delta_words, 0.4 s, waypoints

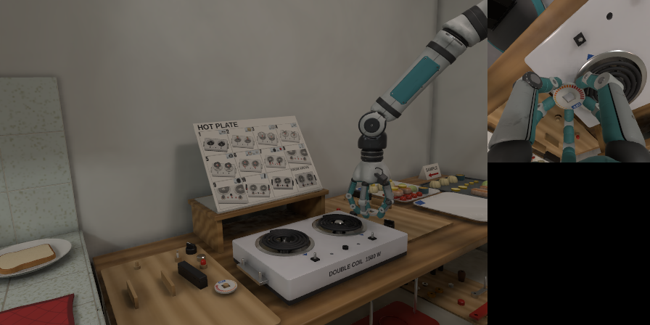R 355 325 913, 0 100 1, -51 -1 86, 49, tips 0 -32 146, 31 -10 146, 20 26 146, -19 26 147, -30 -10 146. Base. Camera 446, -1 18 98, 100 5 0

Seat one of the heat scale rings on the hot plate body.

R left 26 down 6 near 76 tipnear 1 close 15t500510496i488504496m492490496r508488495l513504495 B500500500
